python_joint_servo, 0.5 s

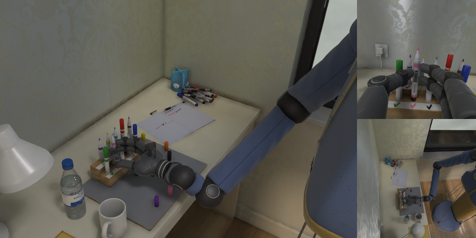R joints 27 29 -84 94 74 -27 115, 793 -108 130, 100 -6 -1, -5 -100 2, 9, tips 0 -17 177, 15 15 178, -15 14 178. Torso joints 864. Base. Camera 151 670 922, 39 -74 -56, -88 -48 3
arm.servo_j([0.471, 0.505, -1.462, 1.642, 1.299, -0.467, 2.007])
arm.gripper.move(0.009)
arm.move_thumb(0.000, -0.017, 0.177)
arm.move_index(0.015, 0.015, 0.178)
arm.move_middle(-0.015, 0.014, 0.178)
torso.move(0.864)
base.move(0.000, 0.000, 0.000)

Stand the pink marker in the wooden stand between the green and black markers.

arm.servo_j([0.450, 0.497, -1.431, 1.634, 1.279, -0.449, 2.004])
arm.gripper.move(0.000)
arm.move_thumb(0.000, -0.011, 0.175)
arm.move_index(0.015, 0.011, 0.176)
arm.move_middle(-0.015, 0.010, 0.177)
torso.move(0.863)
base.move(0.000, 0.000, -0.001)
